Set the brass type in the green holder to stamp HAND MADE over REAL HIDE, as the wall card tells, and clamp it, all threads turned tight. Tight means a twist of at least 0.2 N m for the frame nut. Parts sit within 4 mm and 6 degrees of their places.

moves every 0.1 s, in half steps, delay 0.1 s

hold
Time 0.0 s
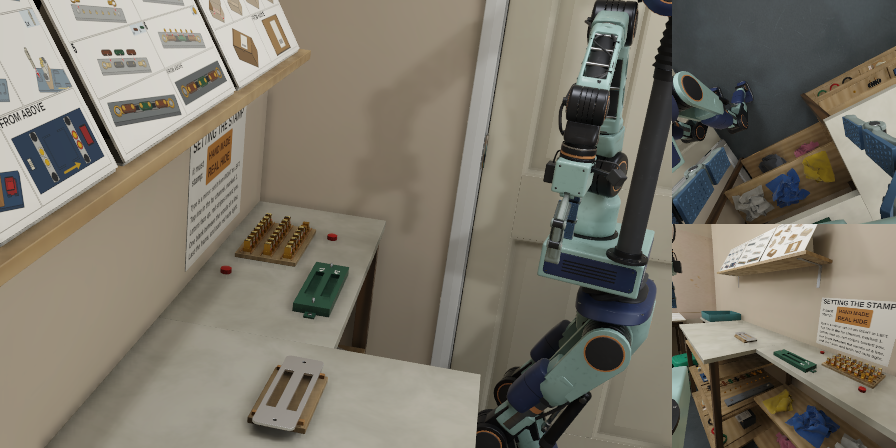C520 R619651650500600500460500408138e649552728

hold
Re491500504
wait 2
Re493502503
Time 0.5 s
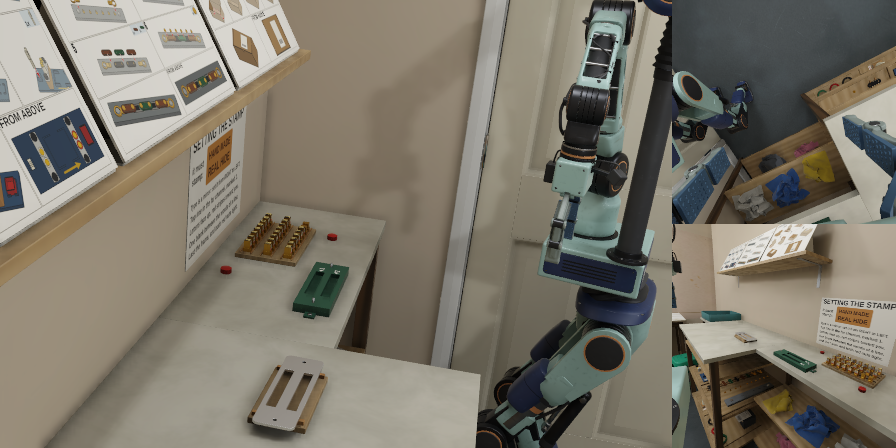C520 R619651650500600500460500408138e647552728

hold
hold
hold
hold
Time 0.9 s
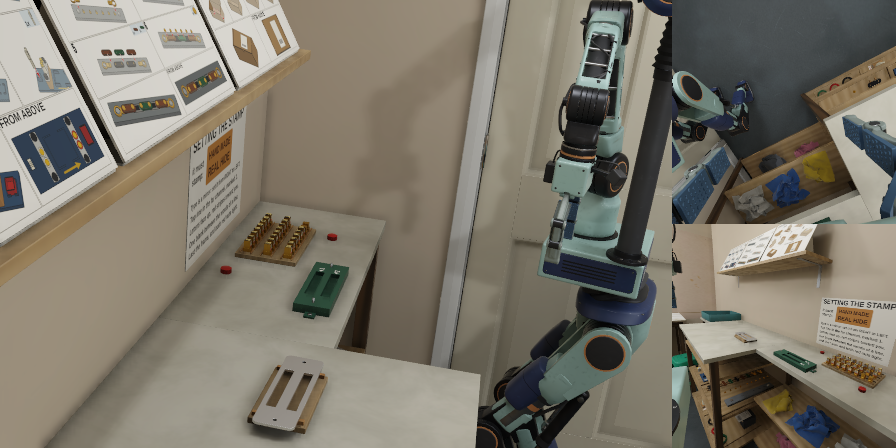C520 R619651650500600500460500408138e647552728

B501503500
B504507500
B507512500
B510517500
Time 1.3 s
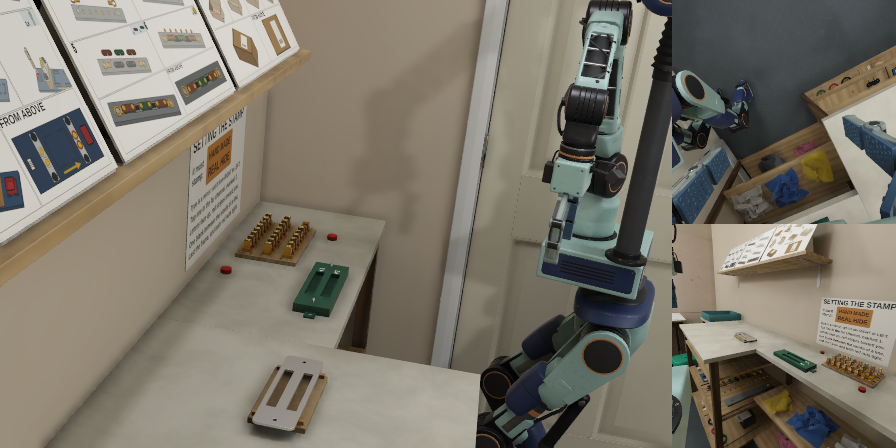C520 R618651649500600500460500408138e646552727

B513522500
B515526500
B516529500
B518532500
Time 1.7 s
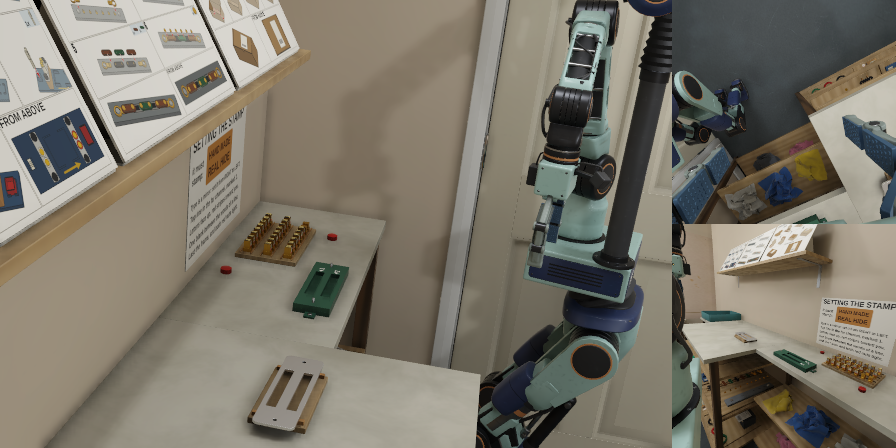C520 R608651642500600500460500408138e637552721

B519534500
B521536499
B521536499
B521536500
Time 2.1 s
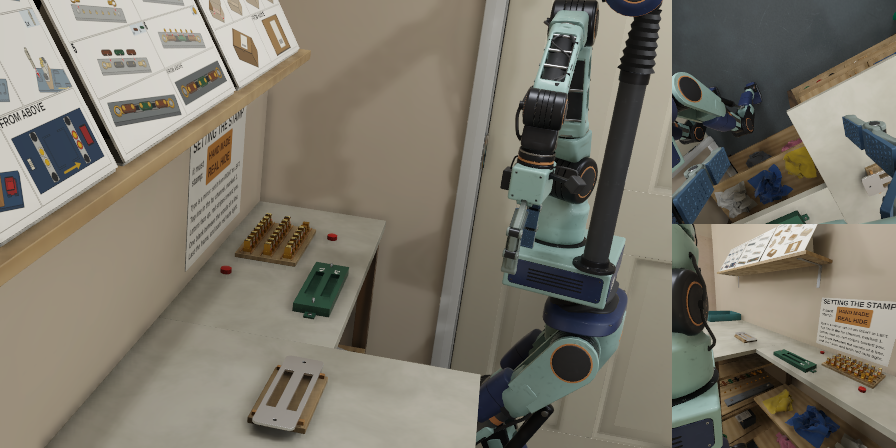C520 R594651631500600500460500408138e624552711

B520536500
B519535500
B518533500
B517530500
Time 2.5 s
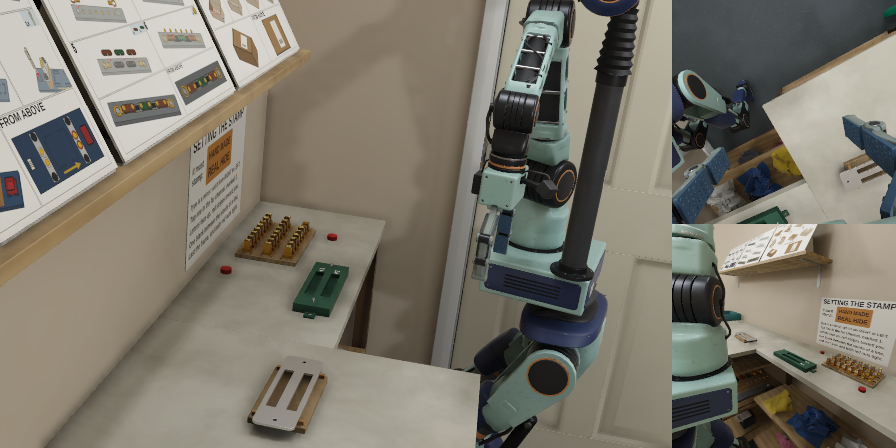C520 R580651620500600500460500408138e609552700

B515526500
B513522500
B511519500
B508515500
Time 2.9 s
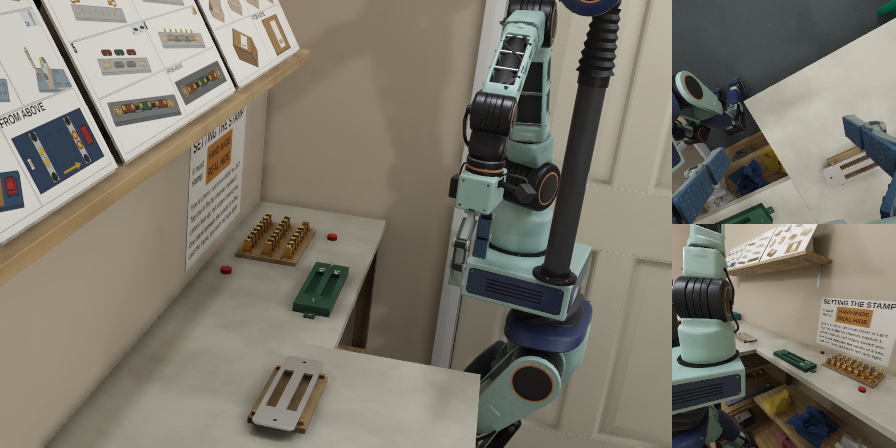C520 R569651612500600500460500408138e596552690

B505509500
B502504500
hold
hold
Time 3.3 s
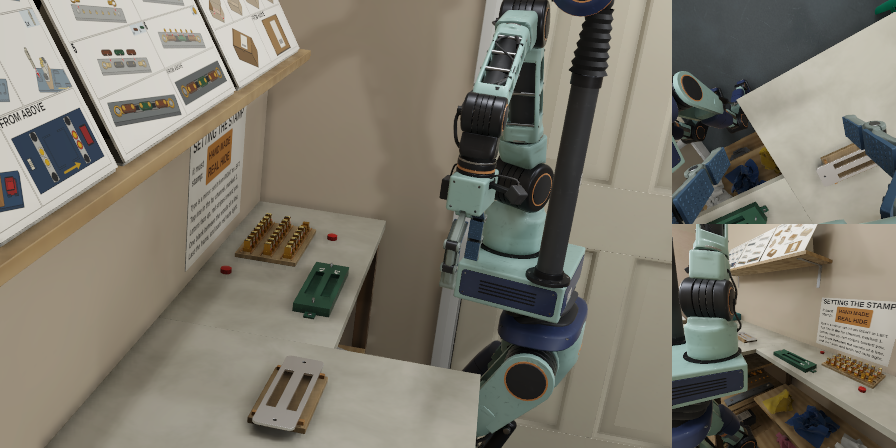C520 R567651610500600500460500408138e594552689

hold
hold
hold
Re488502504
Re477504507
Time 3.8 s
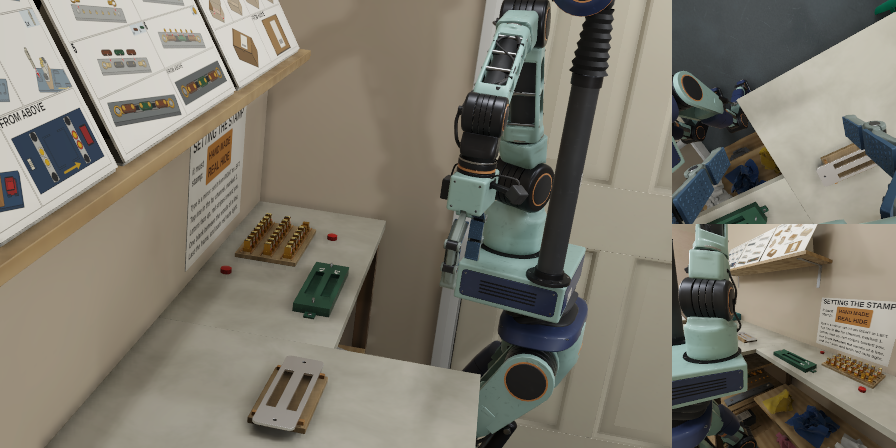C520 R567651610500600500460500408138e594552689

Re473504509
Re473504509
Re471504508
Re469506509
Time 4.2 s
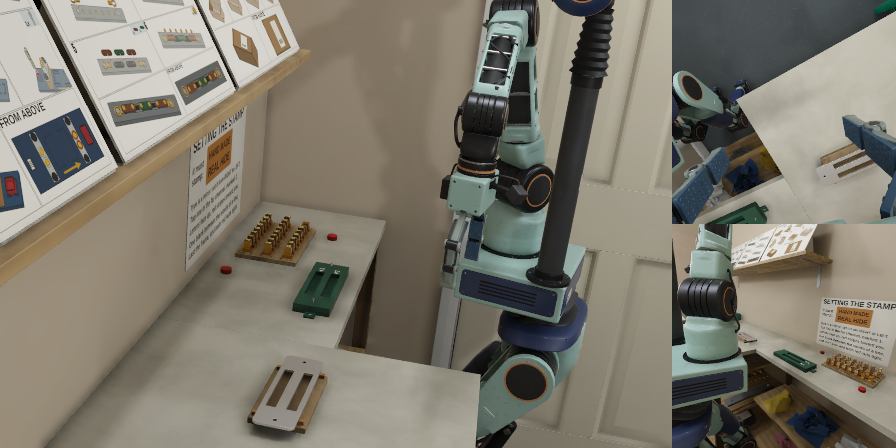C520 R567651610500600500460500408138e587553691

Re466508510
Re461512509
Re459514510
R500502500e457516509
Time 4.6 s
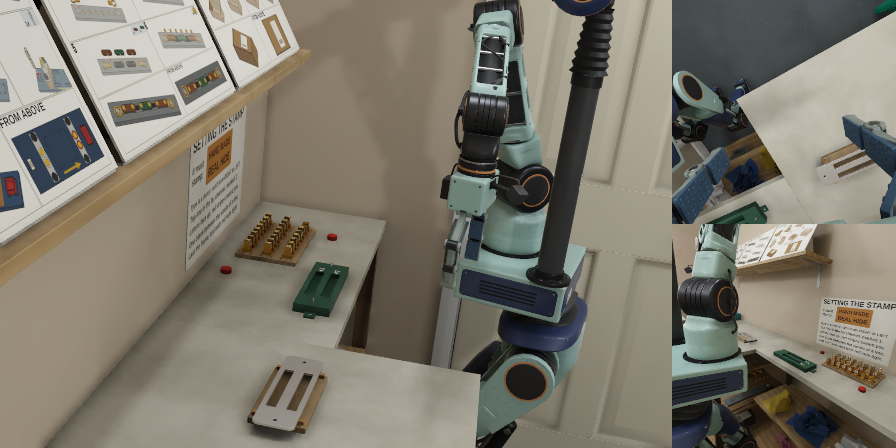C520 R567651610500600500460500408138e582555693

R497502505500500500460e458514512
R487504525500504500460e481502523
R475506548500508500460
R459510578500514500460
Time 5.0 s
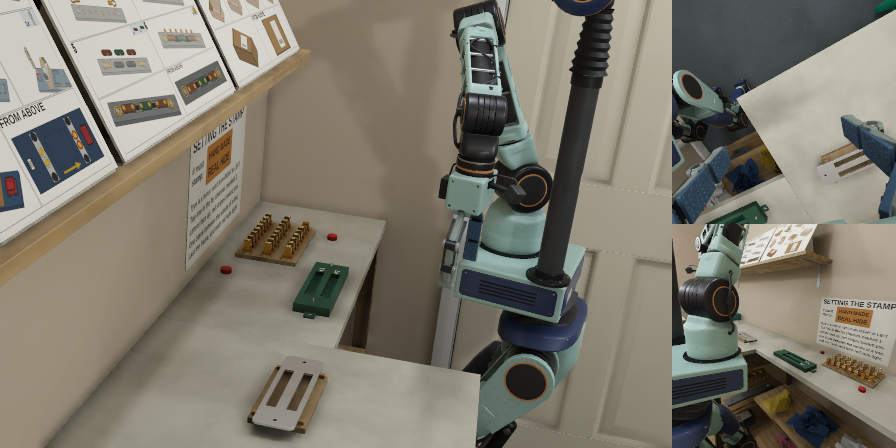C520 R566651612500600500459500409131e575557696

R446514603501518498460
R441516612501522498460
R438518617500524500460e575478539
R439518615502526501460
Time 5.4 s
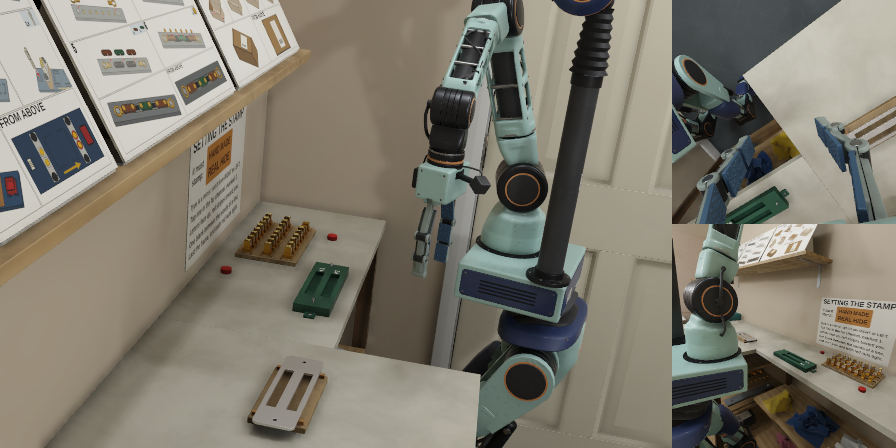C520 R555654633500600500447500415076e587551708

R438518619503530499463
R440516613503530499500
R441516612502530501500
R439516615502530501500
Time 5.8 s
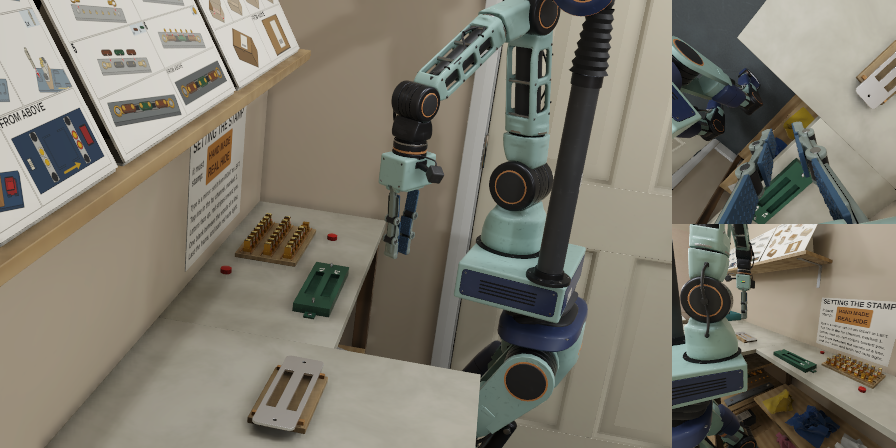C520 R542658658501600499431500428025e601548709

R439518615502530501500e478502531
R437520618502534501500e462506554
R438520619502534501500
R440520613502532501500
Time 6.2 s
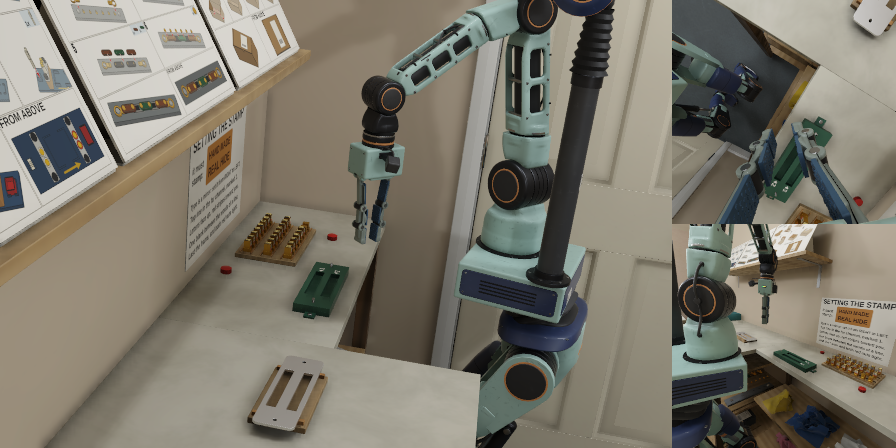C520 R529662683501600499416500447025e599549715

R438522612503534502500
R437522614503534502500
R437522614502532501500
R436524616502532501500e455530566
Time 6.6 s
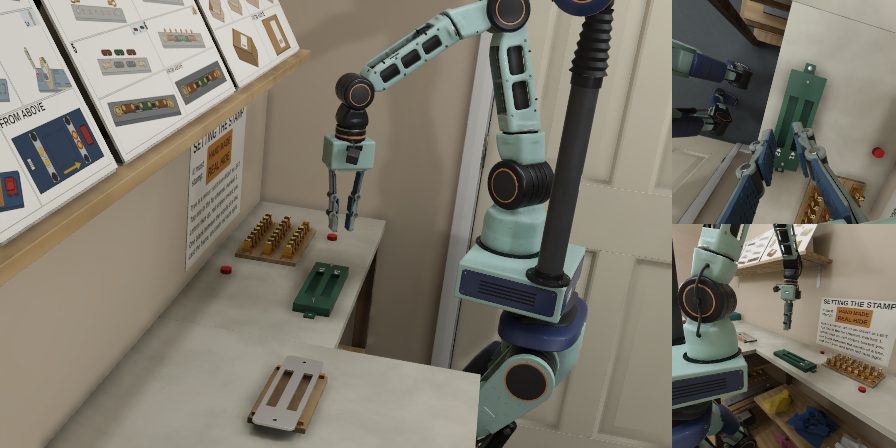C520 R517667708501600499405500469025e589552728

R437526614503530502500e457534563
R439528615503530502500e457536558
R438528612502528501500
R436530616502528501500
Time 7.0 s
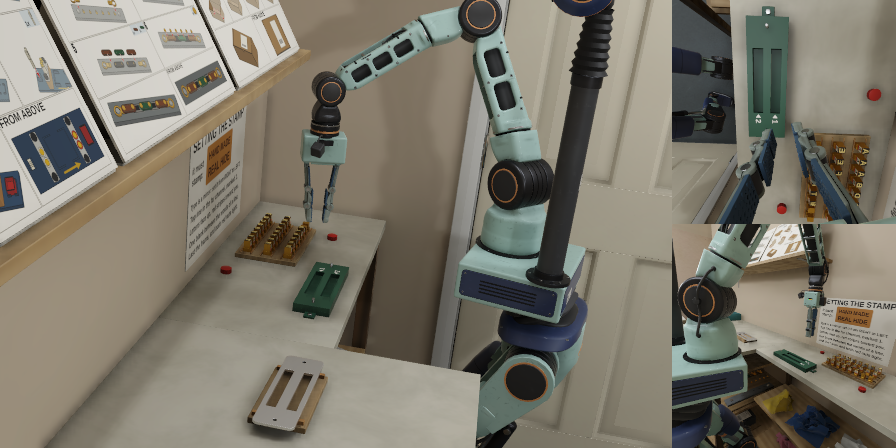C520 R504673733501600499400501492025e579560742

R436532616502526501500
R439532611503522502500
R442530603503520502500e458556545
R456524576501514503500
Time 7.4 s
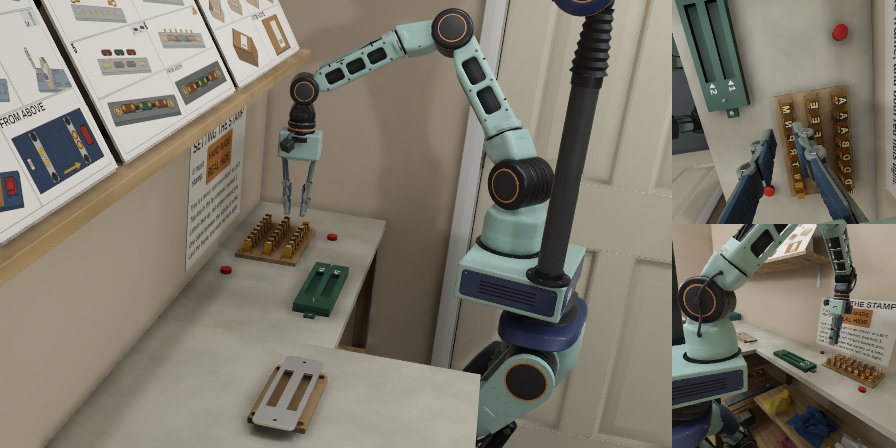C520 R491679758501600499401501511025e569571754

R469518554501510503500
R484508526
R494502506
hold
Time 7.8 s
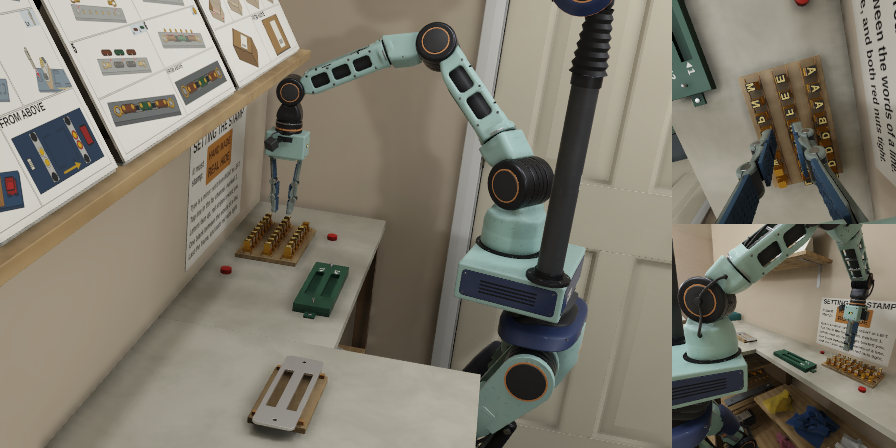C520 R484683771500600499402501519025e564578760

hold
R493522507
R489544514
R489554514
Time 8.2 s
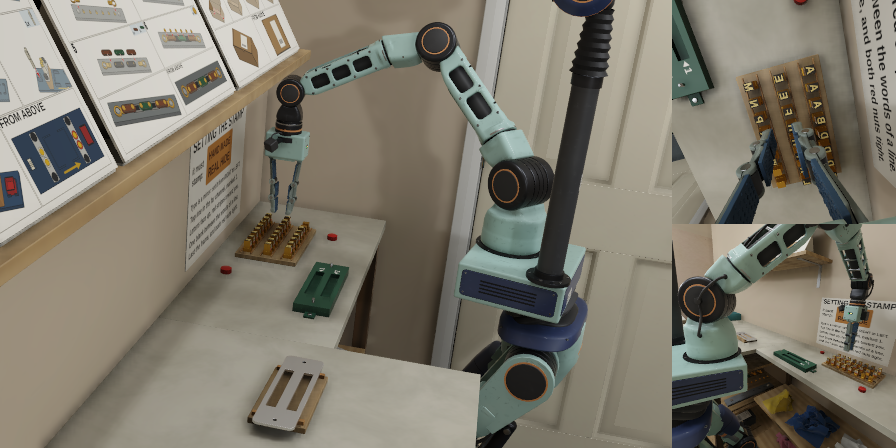C520 R484686772500600500402500519025e562581761

R491546511
R495526504502498501500
R497508501
R500500500
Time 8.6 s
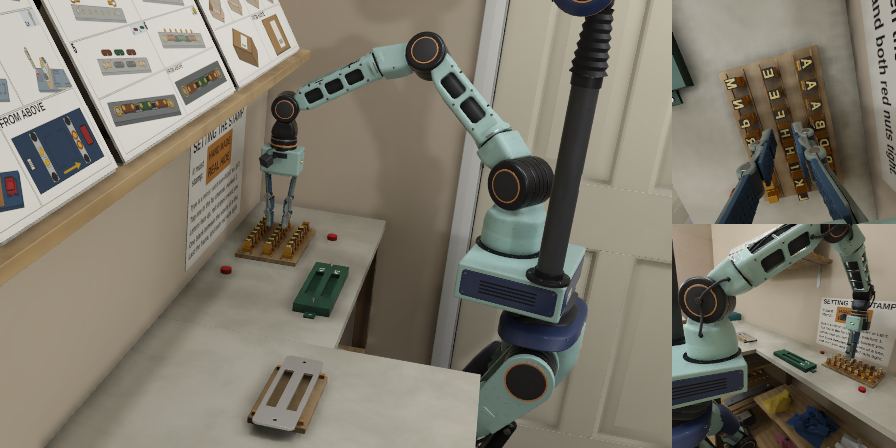C520 R482694774500600500402500518025e559584762

hold
hold
hold
R500510500500502500500
R500520500
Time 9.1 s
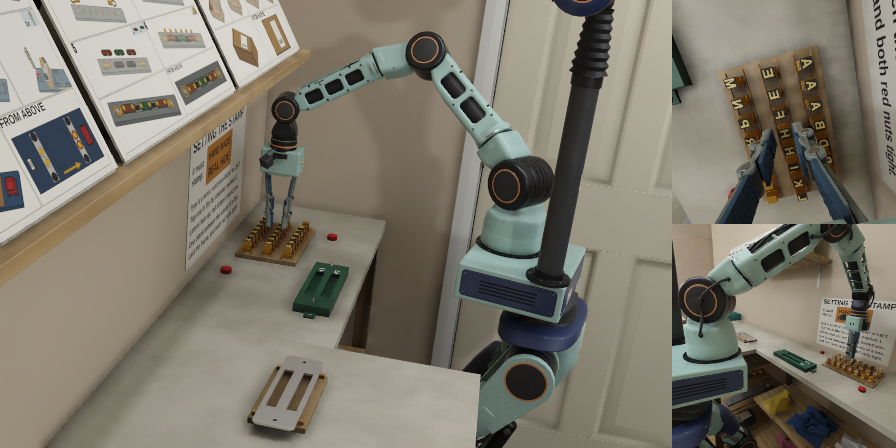C520 R482694774500600500402500518025e559584762

R500524500
R500520500
R500516500
R498514499
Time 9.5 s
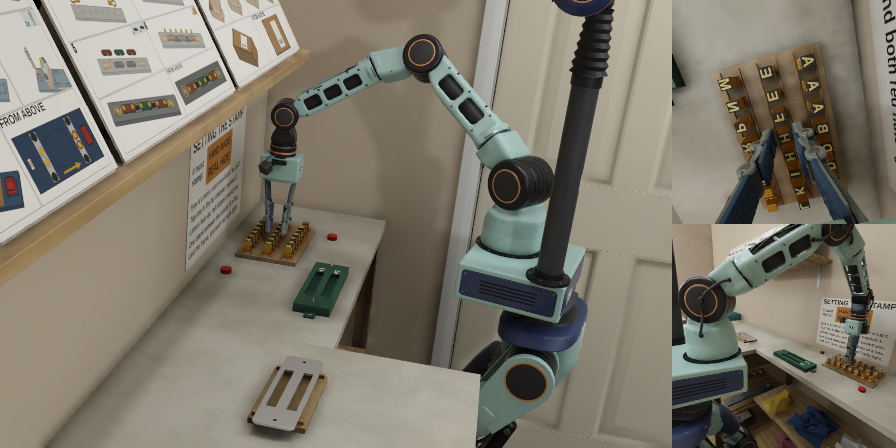C520 R482699774500600500402500519025e558587762

hold
R500502500
R500500500500500500488
Re505504508
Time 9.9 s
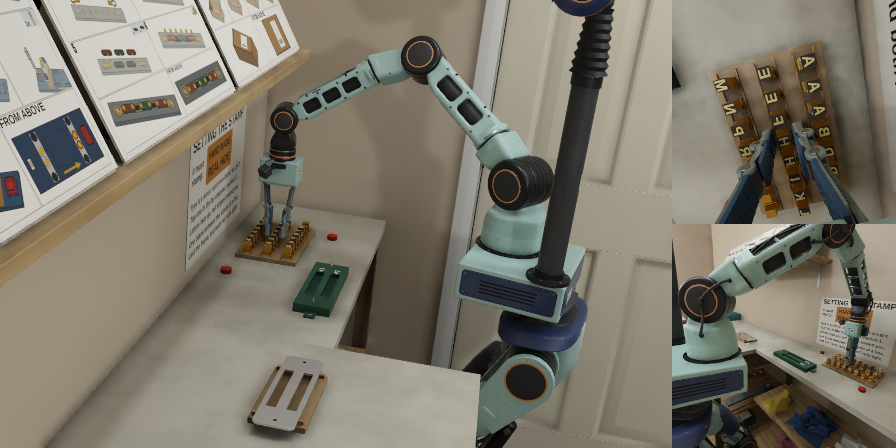C520 R482700774500600500402500519025e557587762

hold
hold
hold
R502500501500500500496
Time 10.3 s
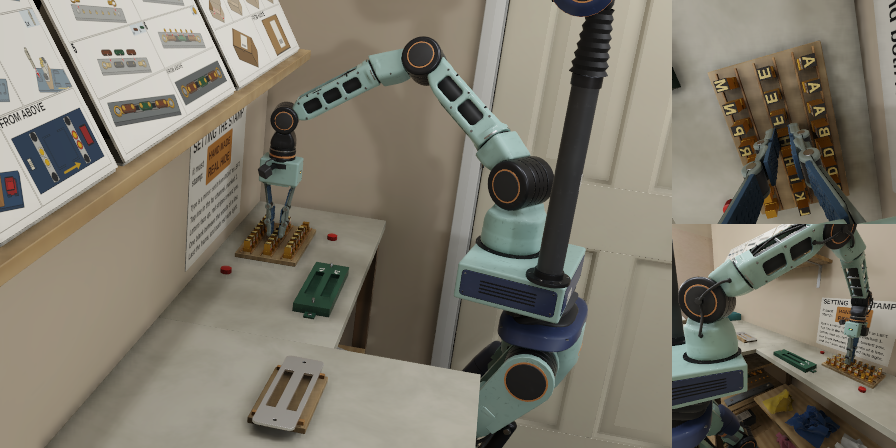C520 R482700774500600500402500518015e558588763

hold
hold
hold
R500486500
R500470500
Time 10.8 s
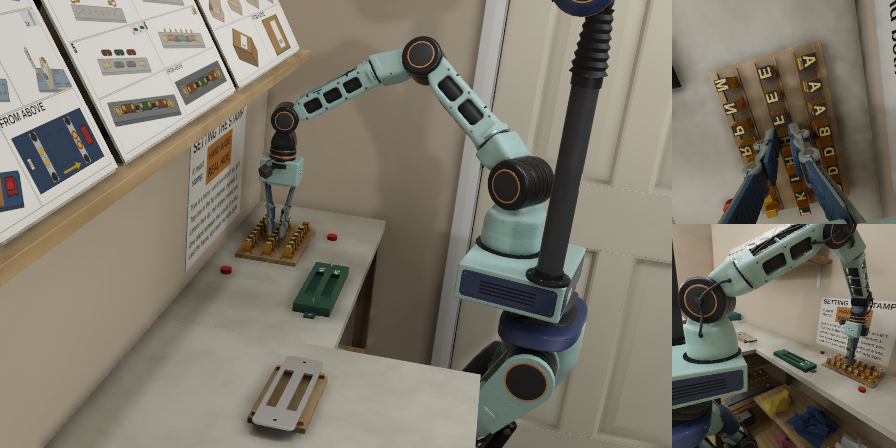C520 R482700774500600500402500518015e558587763

R498460499
R502458497
R509460485
R519462469
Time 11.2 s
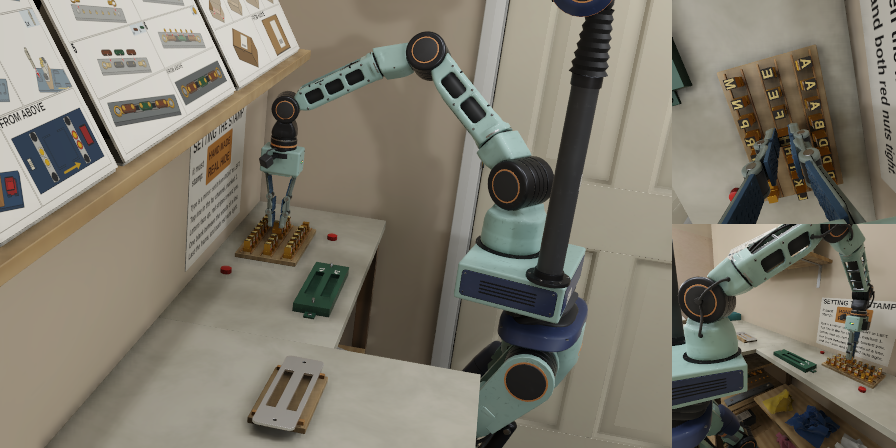C520 R482692773500600500402500519015e561582761

R534468441
R549478417
R559488400e536446461
R564496396e534452460
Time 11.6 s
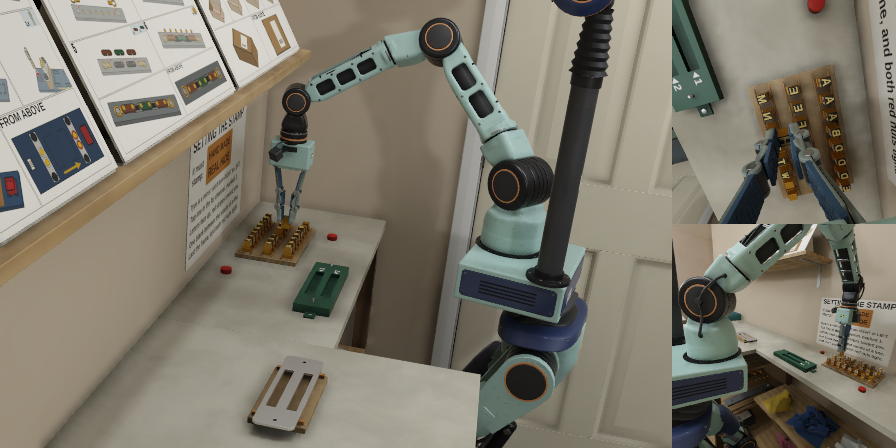C520 R491686759499600501402499519015e568571753

R564502399e528458454
R562506399e522464453
R555514410e513474459
R547522423499500497500e504486470
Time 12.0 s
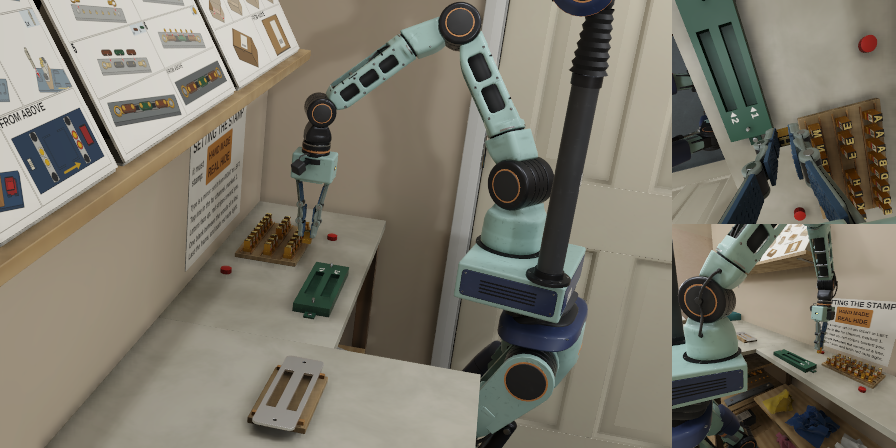C520 R502686739499600501402499518015e573563745

R530530451
R512530477
R504520493
R501506498
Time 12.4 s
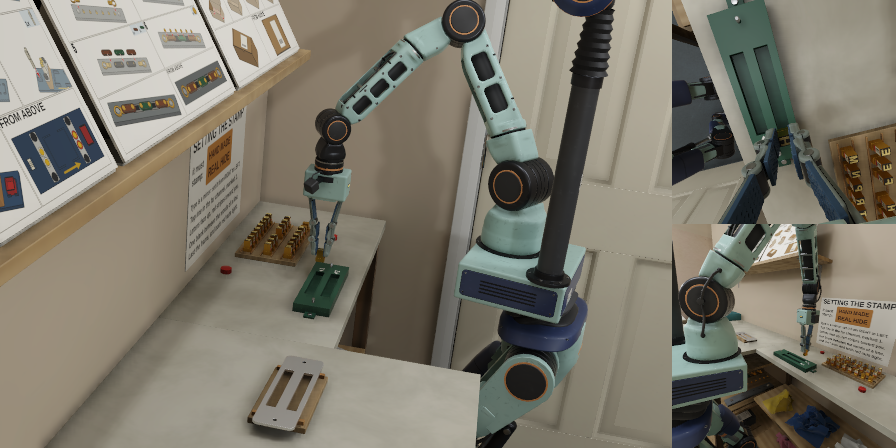C520 R509693727501600501402500518015e571563741

hold
R499500502
hold
hold
R500518500
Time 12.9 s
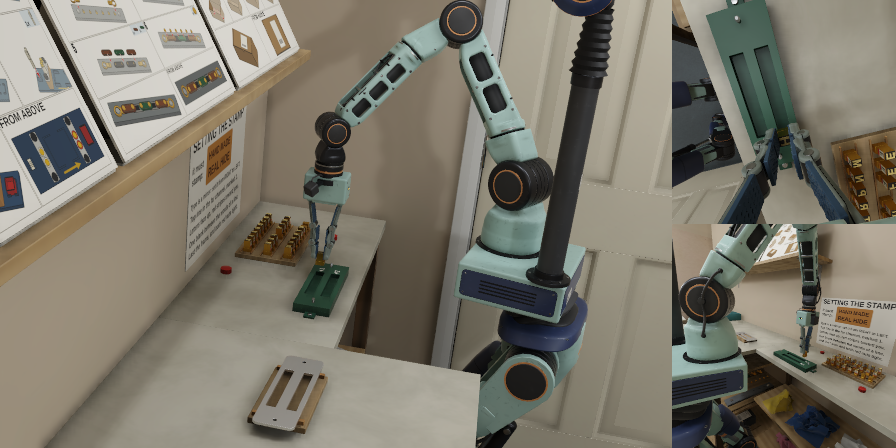C520 R509693727500600501402500518015e571563741

R501534498500502500500
R501528498
R501508498500500500500
hold
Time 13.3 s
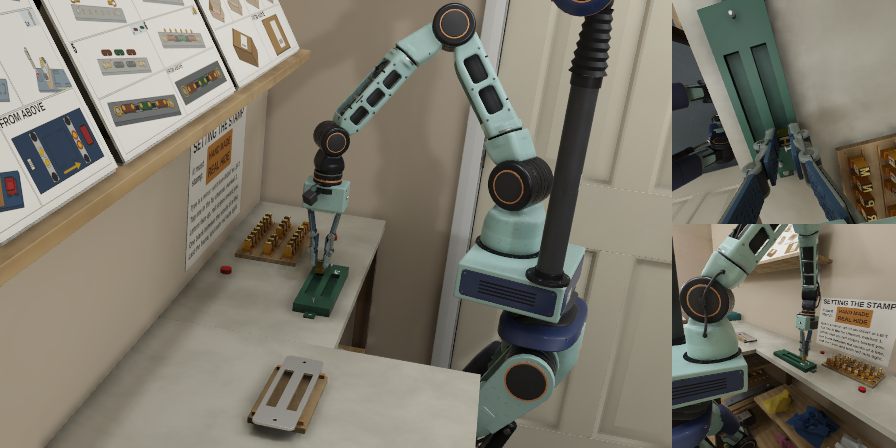C520 R509698727501600500402501519015e568565741

hold
hold
R500502500
R500504500
R500506500
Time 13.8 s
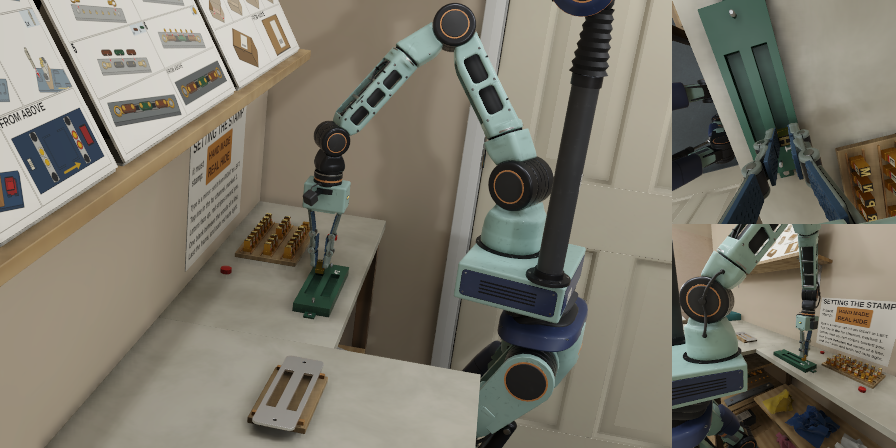C520 R510698727501600500402501519015e568565742

R500506500
R500506500
R500504500
R500506500
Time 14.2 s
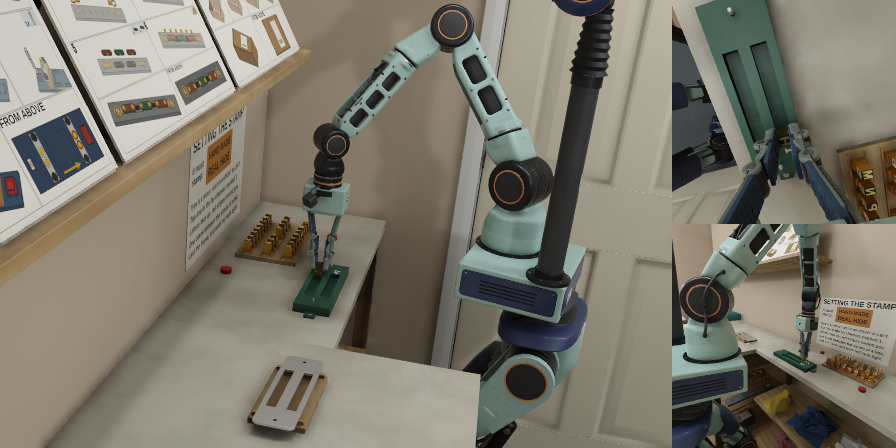C520 R510699727501600500402501519015e567565742

R501508503
R501508503
R501506503
R501502503
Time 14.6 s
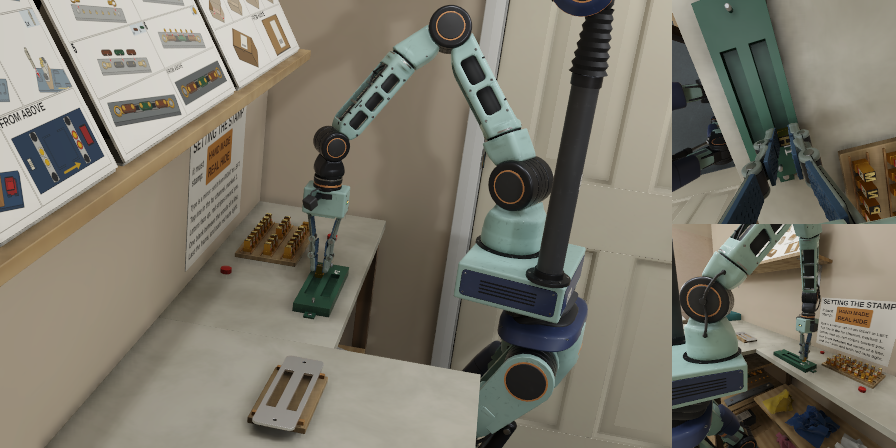C520 R510701727501600500402501519015e566566742

hold
hold
R500500500
hold
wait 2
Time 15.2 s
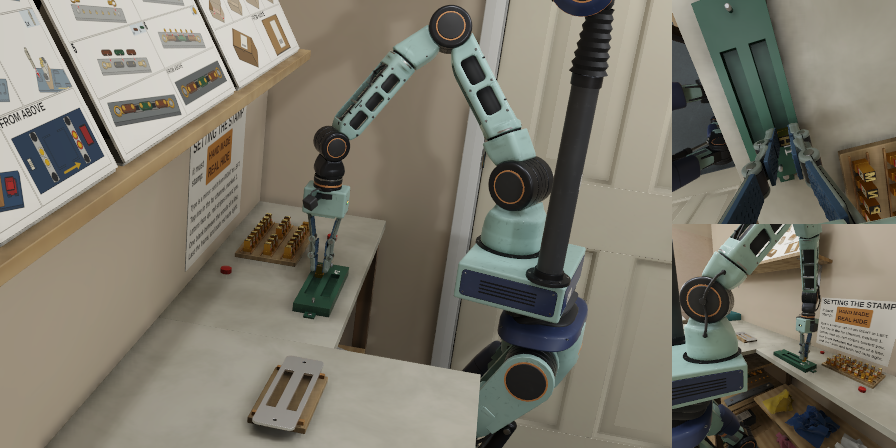C520 R510701727501600500402501519015e567566742

R500500500500500500510
R500500500500500500506
hold
hold
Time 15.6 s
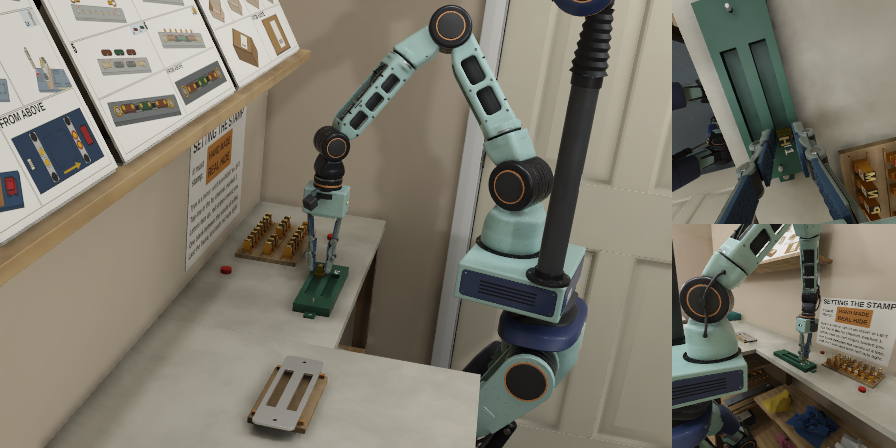C520 R510701728501600500402501519021e566566742

R500494500
R501478503
R496460507500500500503
R479450515
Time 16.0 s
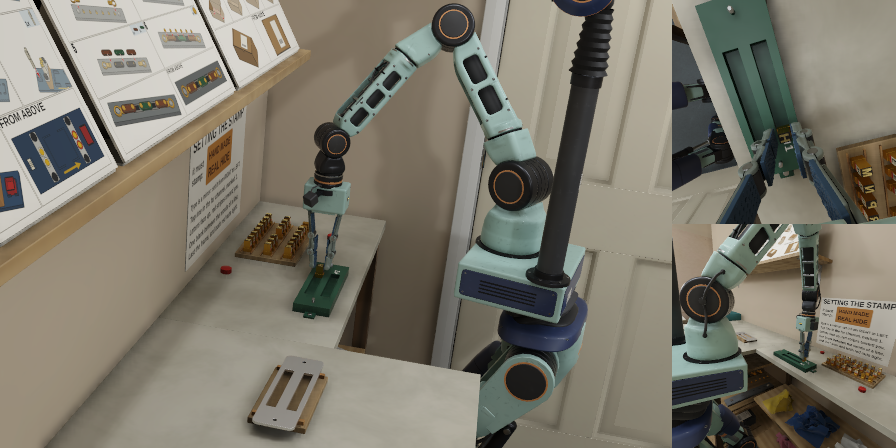C520 R509696728501600500402500519023e569564741

R453452527
R419464549
R396480565e453548542
R382492573e438566547
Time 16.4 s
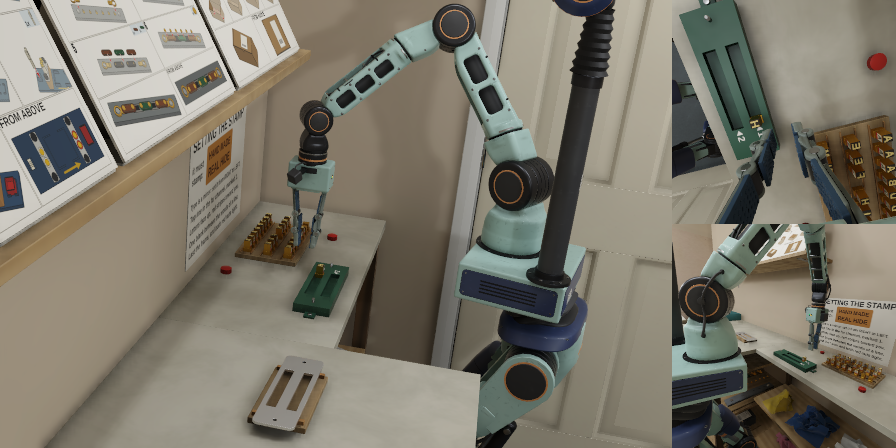C520 R497688736501600500402501519024e568565743

R383502572499500502500
R385512568
R401522561
R433532541
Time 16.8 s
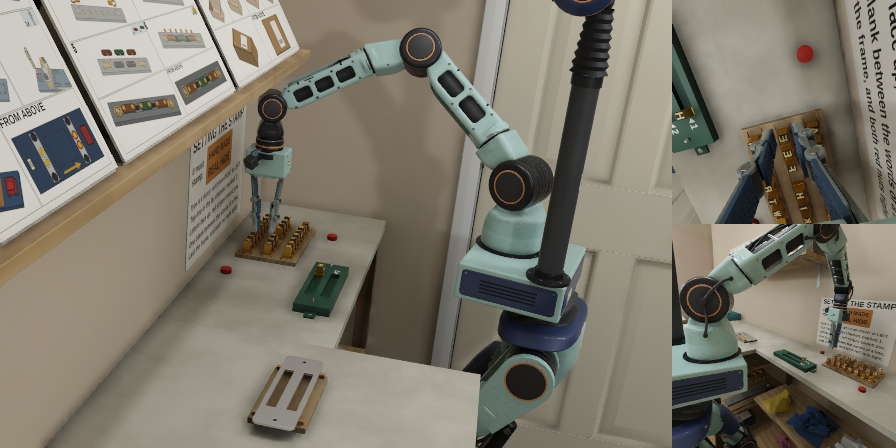C520 R473689751501600499402501519024e554581752

R464530520502500504500
R486518508
hold
hold
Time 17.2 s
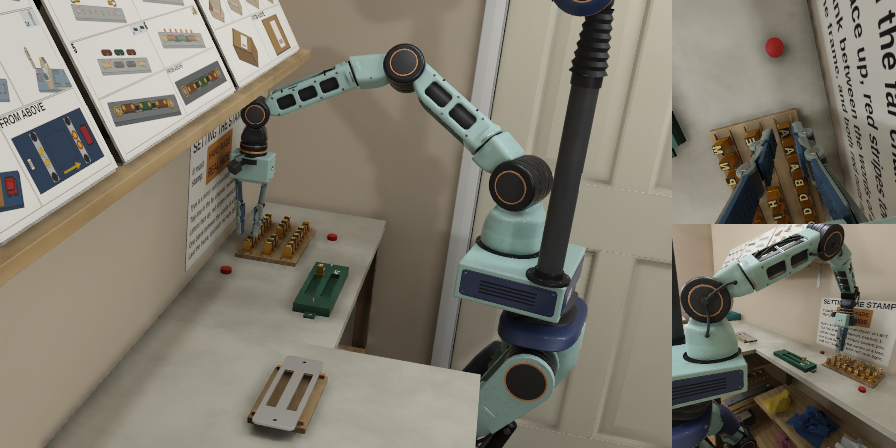C520 R466694756500600499402500519024e547591753

hold
R500512500
R500524500
R499530497e495516509
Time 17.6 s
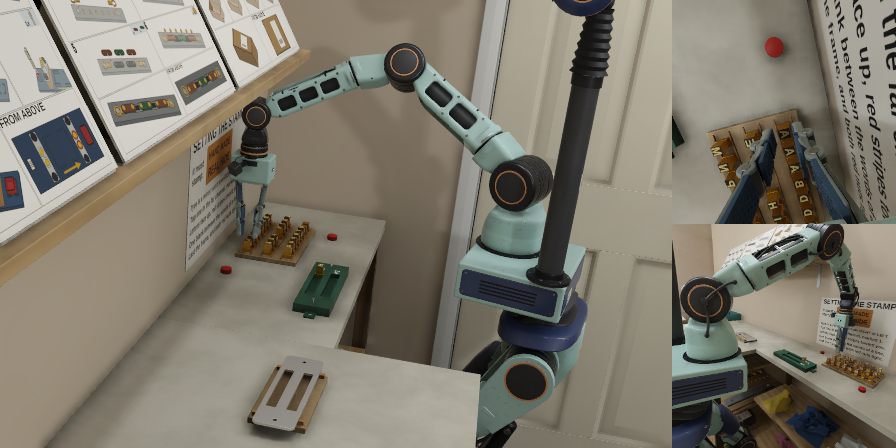C520 R466696756500600500402500519024e547591753

R498526499
R500516500
hold
hold
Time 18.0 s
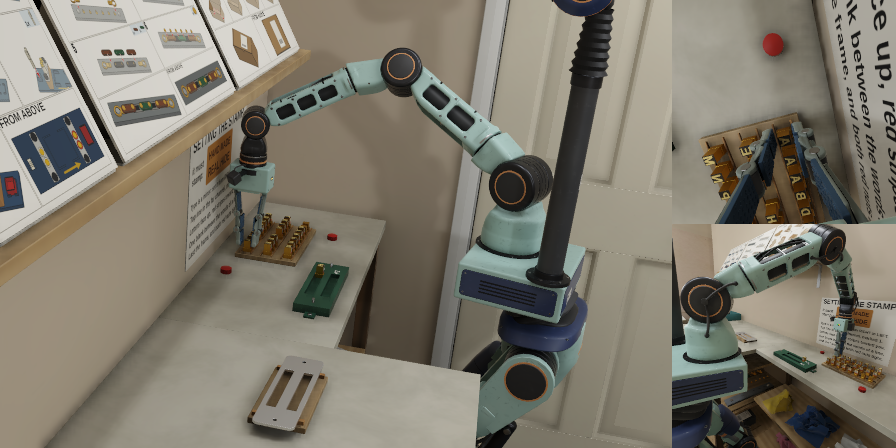C520 R466700756500600500402500519024e545594754

R500500500500502500488
hold
R500500500500500500500
hold
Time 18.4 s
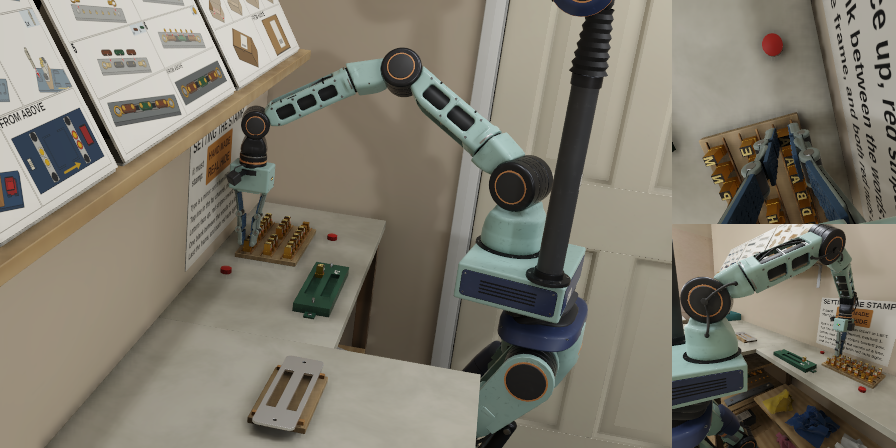C520 R466700756500600500402500520015e545593754

hold
R500500500500500500496
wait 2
R500486500
R500470500
R500460500
R504460498
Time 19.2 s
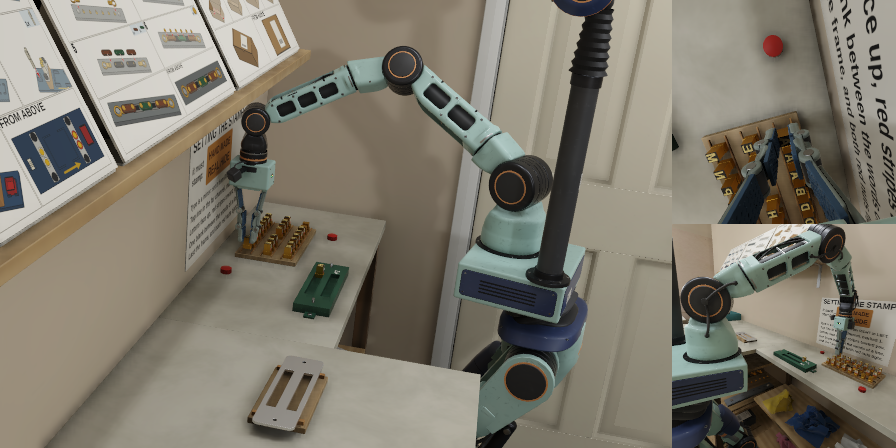C520 R466696756500600500402500520015e547591753

R517458487
R537460474
R568468450
R594480431e563426482
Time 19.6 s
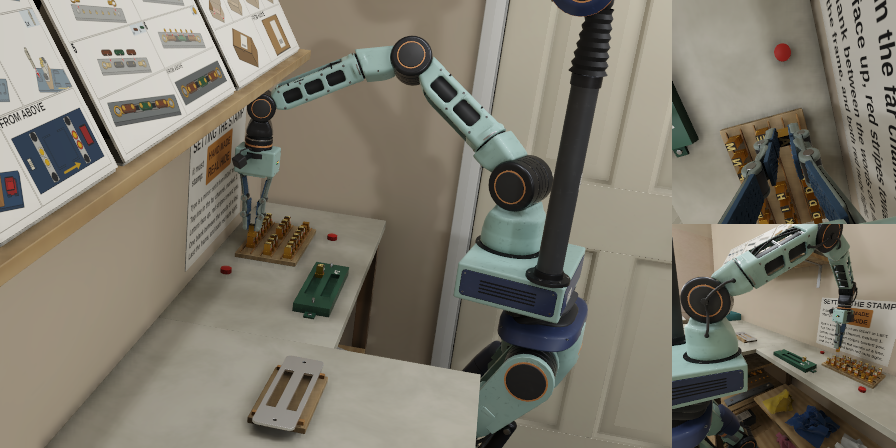C520 R470689753499600500402499520015e551584752

R609490422499500497500
R612498421
R606508422
R603518425e544458466
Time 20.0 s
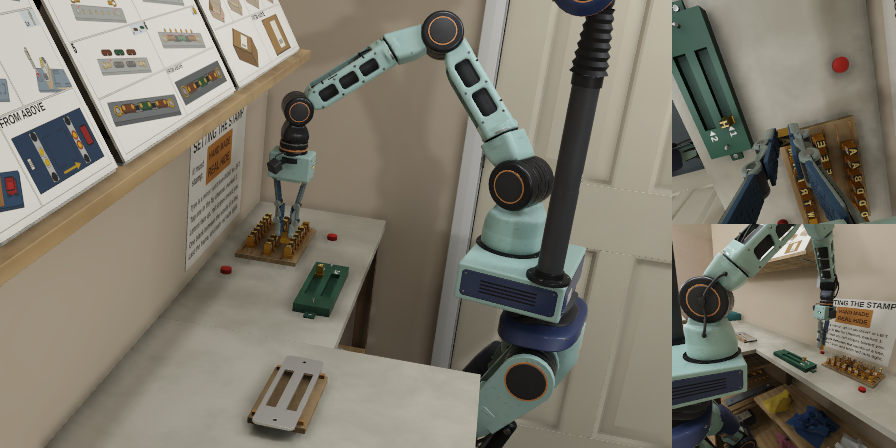C520 R491686737499600500402499520015e565568745

R577530444498498496500
R550542465
R522546483
R505538496
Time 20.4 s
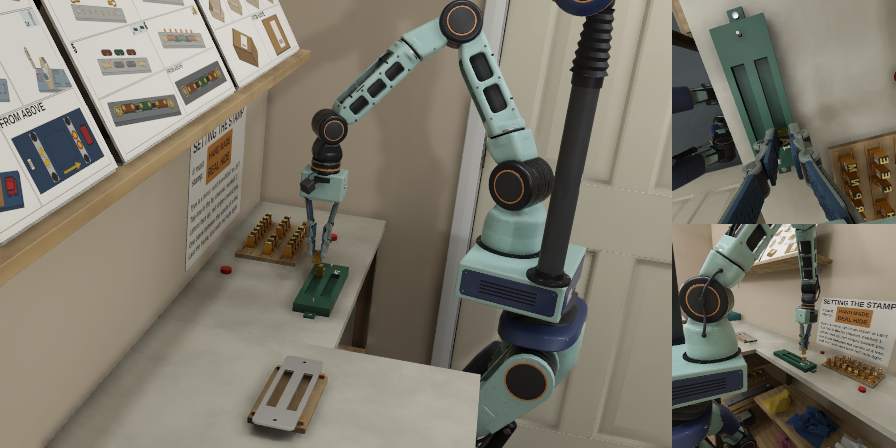C520 R508692724501600500402501519015e570563740

R500522500500500500500
hold
hold
hold
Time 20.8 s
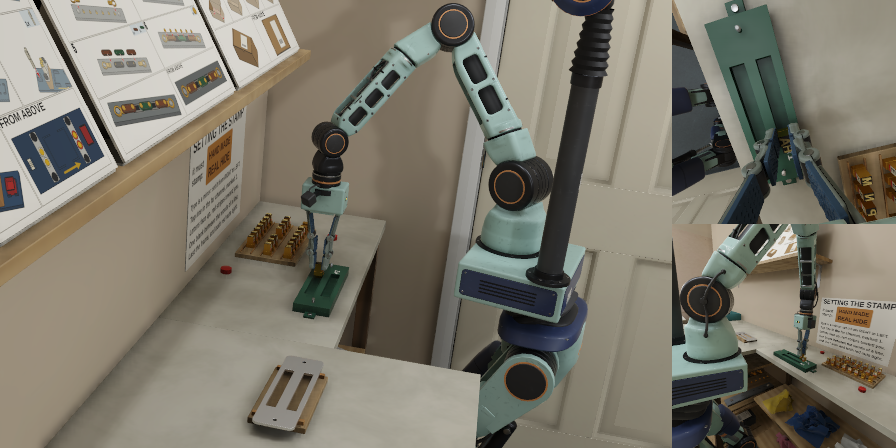C520 R509698723501600500402501519015e567565740

hold
R502502501
R501506503
R501508503
R500506500
